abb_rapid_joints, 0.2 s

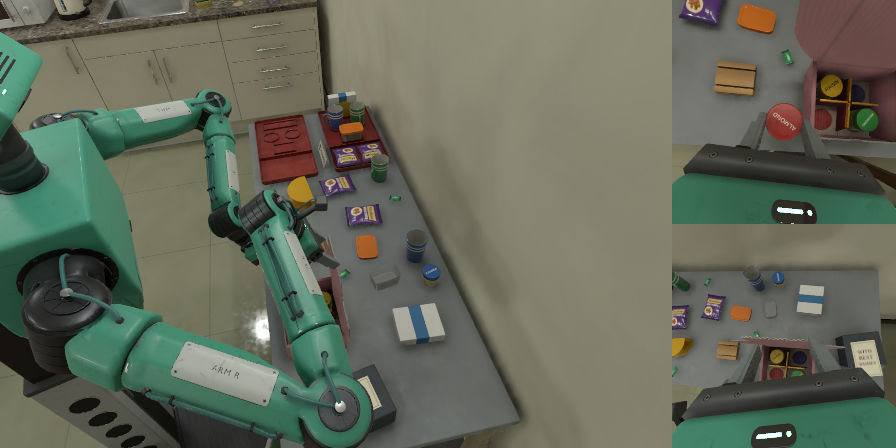R joints 71 43 -74 133 47 -99 -97, 516 -147 320, 55 -1 -83, -3 -100 -1, 70. L joints 72 28 -111 126 29 -78 -88, 445 37 130, 48 -15 -87, -33 -95 -2, 50. Torso joints 761. Base. Camera 308 -707 1045, 27 63 -73, 90 -44 -5
T_ROB_R: MoveAbsJ [70.7,42.7,-74.1,133.1,47.0,-98.8,-96.8], vmax, fine, tool0;
T_ROB_R: g_MoveTo 69.7;
T_ROB_L: MoveAbsJ [72.3,27.5,-110.7,125.5,28.8,-77.7,-88.0], vmax, fine, tool0;
T_ROB_L: g_MoveTo 50.5;
Set_torso [761.2];
Set_base [0.0,0.0,0.0];

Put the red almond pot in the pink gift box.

T_ROB_R: MoveAbsJ [74.3,44.0,-70.9,128.4,52.2,-95.2,-104.6], vmax, fine, tool0;
T_ROB_L: MoveAbsJ [72.7,20.2,-107.8,123.7,32.2,-83.4,-84.5], vmax, fine, tool0;
T_ROB_L: g_MoveTo 46.7;
Set_base [0.0,0.2,0.0];
